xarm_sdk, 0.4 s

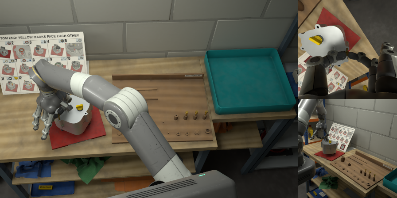R 612 405 192, -2 0 -100, -65 76 2, 4, tips 0 -15 158, 30 107 171, 0 12 160, -30 96 176. Base. Camera -160 240 1441, 52 -15 -84, -21 -98 4
arm.set_servo_cartesian([612.4, 404.6, 192.5, 179.1, -0.8, -139.7])
arm.set_gripper_position(20)
arm.move_thumb(0.0, -15.0, 158.0)
arm.move_index(30.3, 107.0, 171.0)
arm.move_middle(0.0, 12.0, 160.0)
arm.move_ring(-30.3, 95.7, 175.7)
base.move(0.0, 0.0, 0.0)

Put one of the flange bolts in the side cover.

arm.set_servo_cartesian([612.8, 405.0, 169.5, 180.2, -0.2, -149.7])
arm.set_gripper_position(0)
arm.move_thumb(0.0, -10.2, 155.4)
arm.move_index(30.3, 107.5, 170.7)
arm.move_middle(0.0, 4.4, 156.3)
arm.move_ring(-30.3, 95.3, 175.9)
